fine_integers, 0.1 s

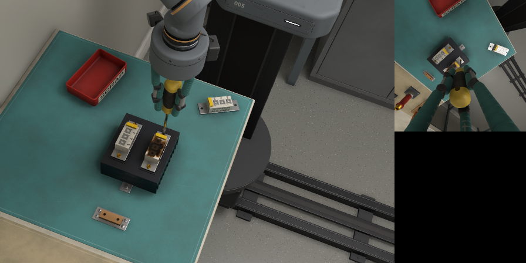R 486 -74 1035, -1 -1 -100, -100 -5 1, 28. Base. Camera 1113 77 1915, -55 -7 -83, -33 93 14
48637,-7372,103516,22624,-21597,24,2837,0,0,0

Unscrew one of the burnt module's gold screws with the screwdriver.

48572,-7296,103316,26264,-17166,-59,1974,1,25,0
